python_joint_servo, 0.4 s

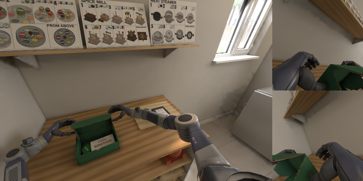R joints 23 74 -111 31 26 54 117, 691 -56 178, -5 93 -37, 89 21 41, 53, tips 15 12 124, 21 79 125, 4 79 125, -13 80 122, -28 82 109. L joints 11 43 19 50 74 -72 -29, 672 177 178, 15 -93 -35, -93 -1 -37, 55, tips 15 -10 125, 21 -80 125, 4 -79 126, -12 -80 122, -27 -82 109. Torso joints 645. Base. Camera 122 -31 673, 83 -29 -48, -33 -94 0
right.servo_j([0.399, 1.286, -1.942, 0.546, 0.448, 0.942, 2.045])
right.gripper.move(0.053)
right.move_thumb(0.015, 0.012, 0.124)
right.move_index(0.021, 0.079, 0.125)
right.move_middle(0.004, 0.079, 0.125)
right.move_ring(-0.013, 0.080, 0.122)
right.move_little(-0.028, 0.082, 0.109)
left.servo_j([0.195, 0.745, 0.324, 0.872, 1.295, -1.263, -0.500])
left.gripper.move(0.055)
left.move_thumb(0.015, -0.010, 0.125)
left.move_index(0.021, -0.080, 0.125)
left.move_middle(0.004, -0.079, 0.126)
left.move_ring(-0.012, -0.080, 0.122)
left.move_little(-0.027, -0.082, 0.109)
torso.move(0.645)
base.move(0.000, 0.000, 0.000)

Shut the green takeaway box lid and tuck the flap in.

right.servo_j([0.329, 1.257, -1.941, 0.396, 0.368, 1.189, 1.863])
right.gripper.move(0.051)
right.move_thumb(0.017, 0.013, 0.124)
right.move_middle(0.004, 0.080, 0.125)
left.servo_j([0.245, 0.843, 0.282, 0.701, 1.330, -1.459, -0.822])
left.gripper.move(0.051)
left.move_thumb(0.017, -0.013, 0.124)
left.move_ring(-0.012, -0.079, 0.122)
